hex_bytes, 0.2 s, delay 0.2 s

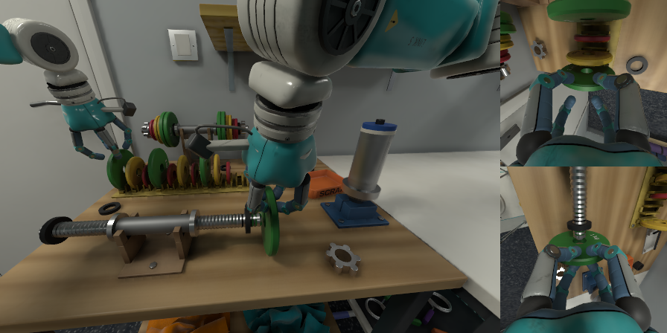R 31 150 213, -2 94 34, 65 -25 72, 14, tips 0 -14 121, 14 0 122, 0 14 122, -14 0 121. L -345 132 400, -3 94 34, 76 24 -60, 41, tips 0 27 123, 27 0 123, 0 -27 123, -27 0 123. Base. Head -14 24. Camera 253, 0 40 91, 100 0 0

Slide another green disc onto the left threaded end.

8157E0806800800800FFE8008008008008008008008008008008008007F6804841800800800ACF800800800800800800800800800800800800800800800800800
